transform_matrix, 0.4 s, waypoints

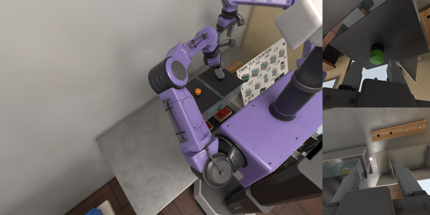R 519 -298 383, 0 0 -100, 0 -100 0, 70. L 381 -141 345, -30 -29 -91, 71 -70 -1, 46. Base. Camera 5 389 1004, 50 -23 -83, -58 -80 -13
right matrix: 1.000 0.002 0.004 0.519 0.002 -1.000 0.001 -0.298 0.004 -0.001 -1.000 0.383; gripper: 0.070
left matrix: 0.639 0.710 -0.297 0.381 0.647 -0.704 -0.292 -0.141 -0.417 -0.006 -0.909 0.345; gripper: 0.046
base: 0.000 0.000 0.000

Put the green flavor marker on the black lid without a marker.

right matrix: 1.000 0.002 0.004 0.518 0.002 -1.000 0.000 -0.298 0.004 0.000 -1.000 0.384
left matrix: 0.654 0.710 -0.261 0.395 0.665 -0.704 -0.249 -0.042 -0.360 -0.010 -0.933 0.371; gripper: 0.070
